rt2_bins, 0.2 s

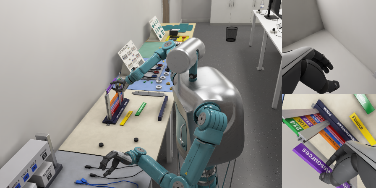R 478 -555 236, 93 -37 -1, -3 -4 -100, 12, tips 15 28 124, 15 64 125, 7 45 63. L 542 236 221, 70 70 -17, -13 -12 -98, 32, tips 14 -23 125, 21 -70 125, 4 -70 125. Base. Camera 445 1057 1005, -9 -88 -47, -99 13 -6

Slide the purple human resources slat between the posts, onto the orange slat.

0 127 127 128 130 127 126 255 128 128 128 128 128 128 128 128 128 128 128 128 128 128 128 170 128 128 128 128 128 128 128 128 128 128 128 128
